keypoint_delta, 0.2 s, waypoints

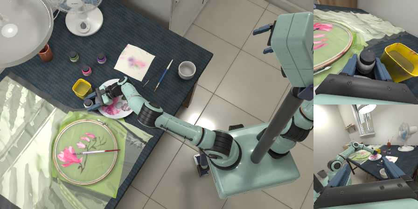R 481 1311 776, -94 7 -33, -32 8 94, 94. L -319 1635 596, -86 41 -31, -34 0 94, 50. Camera 1661, 2 94 34, 100 -2 0

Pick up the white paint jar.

R500500500 L500500500516499456485499542
